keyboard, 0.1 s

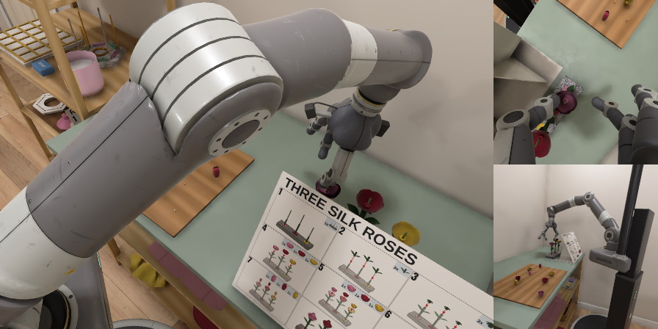R 193 559 511, -21 98 4, 10 -2 99, 58, tips 0 -41 176, 30 104 171, 0 40 178, -30 106 171. Camera 764, 2 74 67, 100 -3 0

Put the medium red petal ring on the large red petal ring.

> a14 f1 w17 e1 z11 index 0 2 -2 ring 0 8 -5
